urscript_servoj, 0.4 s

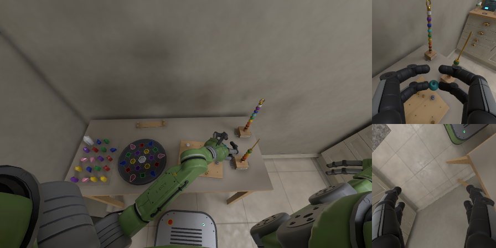R joints 63 5 80 23 128 137 6, 300 -634 219, 0 0 -100, 51 86 0, 126, tips 18 -74 147, 18 74 147, -18 74 147, -18 -74 147. L joints -47 -47 73 82 14 -58 107, 424 -162 237, 60 -60 -53, -71 -70 0, 15, tips 18 15 131, 18 -15 131, -18 -16 131, -18 16 131. Torso joints 775. Base. Camera 104 2 812, 58 4 -81, 6 -100 0
servoj([1.1034, 0.0844, 1.3946, 0.3991, 2.2325, 2.3965, 0.0983]) # right
rq_move(0) # right
set_thumb([0.018, -0.074, 0.147]) # right
set_index([0.018, 0.074, 0.147]) # right
set_middle([-0.018, 0.074, 0.147]) # right
set_ring([-0.018, -0.074, 0.147]) # right
servoj([-0.8199, -0.8272, 1.2748, 1.4356, 0.2409, -1.0190, 1.8737]) # left
rq_move(226) # left
set_thumb([0.018, 0.015, 0.131]) # left
set_index([0.018, -0.015, 0.131]) # left
set_middle([-0.018, -0.016, 0.131]) # left
set_ring([-0.018, 0.016, 0.131]) # left
set_torso([0.775])
set_base([0.000, 0.000, 0.0000])

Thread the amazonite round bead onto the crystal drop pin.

servoj([1.1035, 0.0838, 1.3955, 0.3990, 2.2323, 2.3972, 0.0978]) # right
servoj([-0.9238, -0.6435, 1.3883, 1.2939, 0.2854, -1.2014, 1.9446]) # left
set_middle([-0.018, -0.012, 0.128]) # left
set_ring([-0.018, 0.011, 0.129]) # left
